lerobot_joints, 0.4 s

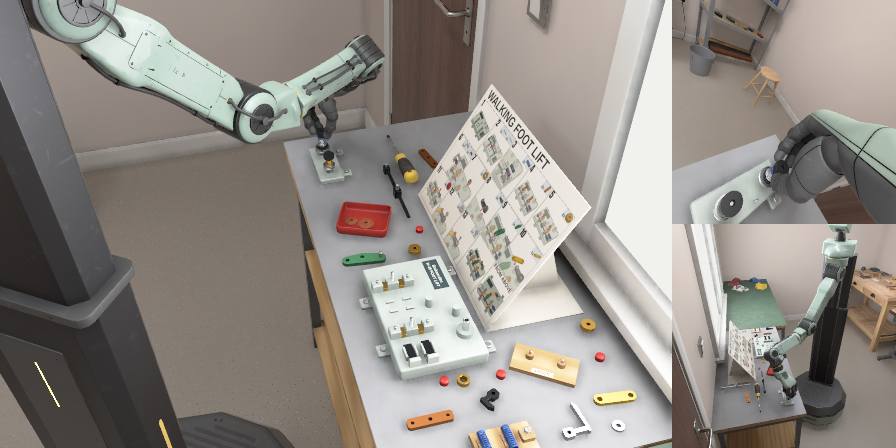R joints 20 36 56 39 -89 -86, 688 -77 85, 1 3 -100, 40 92 3, 18, tips 20 36 148, 31 72 149, 8 74 149, -14 48 78. Torso joints 735. Base. Camera -578 -664 965, 70 31 -65, 37 -93 -5
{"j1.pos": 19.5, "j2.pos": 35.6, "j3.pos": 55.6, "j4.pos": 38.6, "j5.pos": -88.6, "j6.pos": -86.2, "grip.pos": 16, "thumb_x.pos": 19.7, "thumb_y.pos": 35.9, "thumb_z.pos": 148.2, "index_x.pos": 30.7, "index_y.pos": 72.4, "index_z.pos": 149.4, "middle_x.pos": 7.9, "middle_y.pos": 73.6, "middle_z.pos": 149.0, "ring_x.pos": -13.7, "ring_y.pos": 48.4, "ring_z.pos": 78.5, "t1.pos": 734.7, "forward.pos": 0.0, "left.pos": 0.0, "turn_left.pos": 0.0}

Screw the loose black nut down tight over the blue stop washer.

{"j1.pos": 19.4, "j2.pos": 31.4, "j3.pos": 63.2, "j4.pos": 37.5, "j5.pos": -85.1, "j6.pos": -76.6, "grip.pos": 2, "thumb_x.pos": 20.9, "thumb_y.pos": 56.3, "thumb_z.pos": 141.9, "index_x.pos": 28.9, "index_y.pos": 64.3, "index_z.pos": 146.8, "middle_x.pos": 7.8, "middle_y.pos": 65.4, "middle_z.pos": 145.9, "ring_x.pos": -13.7, "ring_y.pos": 48.4, "ring_z.pos": 73.4, "t1.pos": 734.7, "forward.pos": 0.1, "left.pos": 0.0, "turn_left.pos": 0.0}
